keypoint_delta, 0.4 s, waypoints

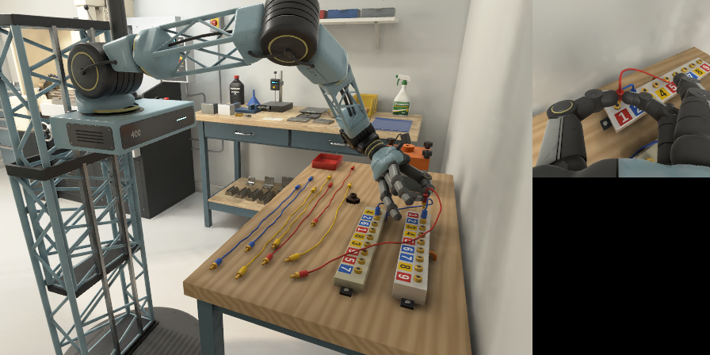R 415 377 868, 50 47 -73, -83 2 -55, 4, tips 0 -17 159, 30 94 176, 0 11 162, -30 93 177. Base. Camera 1350, 0 35 94, 100 0 0

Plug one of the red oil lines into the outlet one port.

R505509503495498497503497502t500510494i500500500m500483489r500499500 B500500500
